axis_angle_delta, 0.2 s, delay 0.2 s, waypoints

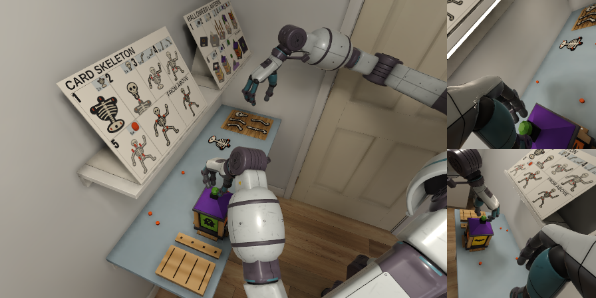R 727 88 422, -1 0 -100, 28 96 0, 45, tips 21 25 153, 30 90 155, 6 91 154. L 592 421 239, 1 18 -98, -100 -1 -1, 33, tips 21 -31 153, 34 -85 155, 9 -84 155. Base. Camera 161 769 958, 55 -48 -69, -63 -77 3

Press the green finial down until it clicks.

right position: 0.0 0.0 0.0; gripper: 4.4; thumb: 0.0 0.0 0.0; middle: 0.0 0.0 0.0
left position: -1.5 0.8 2.2; rotation: 0.07 -0.45 -0.89 0.3; gripper: 3.3; thumb: 0.0 0.0 0.0; index: 0.0 -0.1 0.0; middle: 0.0 0.0 0.0
base: 0.0 0.0 0.0
